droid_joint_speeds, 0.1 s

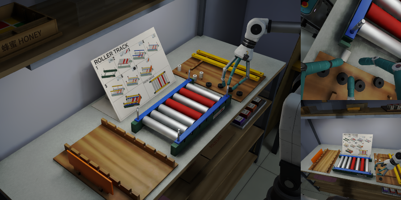R joints 98 88 -97 112 -76 72 -156, 447 -316 887, 13 34 -93, 99 -7 12, 38, tips 0 -25 200, 22 13 200, -23 13 200. Torso joints 280. Base. Camera -110 938 1815, 51 -61 -61, -77 -64 -1

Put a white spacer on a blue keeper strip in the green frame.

[-0.04, 0.00, 0.01, -0.01, -0.01, -0.03, -0.03, 0.78, 0.000, 0.000, 0.000, 0.000, 0.000, 0.000, 0.000, 0.000, 0.000, 0.000, 0.000, 0.000, 0.00]
